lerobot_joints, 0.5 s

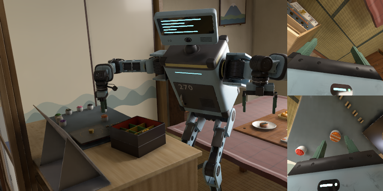R joints 116 80 -85 112 -91 90 -92, 436 -442 89, -2 0 -100, 83 56 -1, 59. L joints 140 92 -90 125 -80 105 -132, 355 446 188, 0 0 -100, -25 97 0, 110. Torso joints 335. Base. Camera 1615 773 613, -77 -59 -26, -59 80 -6
{"right_j1.pos": 115.9, "right_j2.pos": 80.3, "right_j3.pos": -85.1, "right_j4.pos": 111.6, "right_j5.pos": -91.0, "right_j6.pos": 90.3, "right_j7.pos": -92.5, "right_grip.pos": 53, "left_j1.pos": 139.6, "left_j2.pos": 92.2, "left_j3.pos": -89.9, "left_j4.pos": 125.0, "left_j5.pos": -80.5, "left_j6.pos": 104.8, "left_j7.pos": -131.7, "left_grip.pos": 100, "t1.pos": 335.4, "forward.pos": 0.0, "left.pos": 0.0, "turn_left.pos": 0.0}

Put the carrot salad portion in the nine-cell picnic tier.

{"right_j1.pos": 111.1, "right_j2.pos": 79.8, "right_j3.pos": -87.0, "right_j4.pos": 111.0, "right_j5.pos": -94.3, "right_j6.pos": 84.3, "right_j7.pos": -92.3, "right_grip.pos": 53, "left_j1.pos": 139.6, "left_j2.pos": 92.2, "left_j3.pos": -89.9, "left_j4.pos": 125.0, "left_j5.pos": -80.5, "left_j6.pos": 104.8, "left_j7.pos": -131.7, "left_grip.pos": 100, "t1.pos": 335.4, "forward.pos": 0.1, "left.pos": -0.1, "turn_left.pos": 0.0}
